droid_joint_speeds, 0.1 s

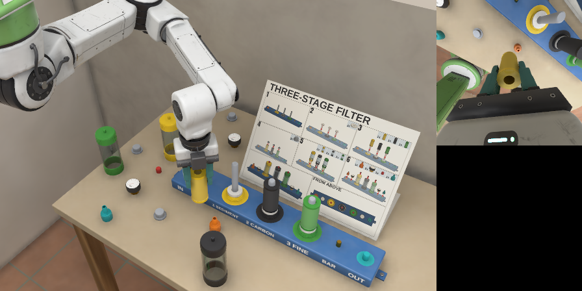R joints -1 89 107 124 -80 -77 19, 501 -278 196, 0 0 -100, 61 -79 0, 40. Torso joints 497. Base. Camera -144 -689 1002, 65 35 -68, 45 -89 -3

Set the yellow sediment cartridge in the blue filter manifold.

[-0.15, 0.14, -0.20, -0.46, -0.33, -0.06, 0.67, 0.61, 0.014, 0.000, 0.000, 0.00]
